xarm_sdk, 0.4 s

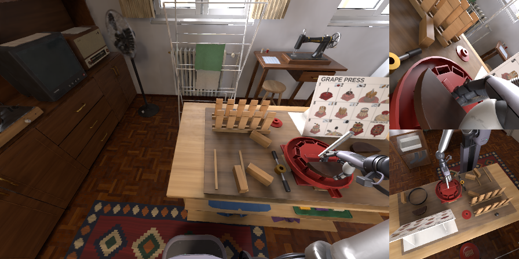R 348 -496 121, -1 0 -100, 100 -1 -1, 51, tips 13 8 105, 20 72 105, 5 72 105, -8 36 47. Base. Head -1 48. Camera 129 -4 583, 67 -1 -74, -1 -100 0
arm.set_servo_cartesian([348.1, -496.1, 120.7, -179.6, 0.0, 89.6])
arm.set_gripper_position(541)
arm.move_thumb(12.8, 8.3, 104.6)
arm.move_index(19.7, 72.1, 105.2)
arm.move_middle(5.4, 72.3, 105.3)
arm.move_ring(-8.3, 35.8, 46.6)
base.move(0.0, 0.0, 0.0)
head.move(-0.8, 47.8)

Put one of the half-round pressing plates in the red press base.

arm.set_servo_cartesian([348.2, -516.5, 116.4, -179.5, 0.1, 85.6])
arm.set_gripper_position(388)
arm.move_thumb(14.6, 31.6, 101.2)
arm.move_index(18.8, 60.7, 104.4)
arm.move_middle(5.2, 60.6, 103.3)
arm.move_ring(-8.3, 35.3, 46.9)
base.move(0.0, 0.1, 0.0)
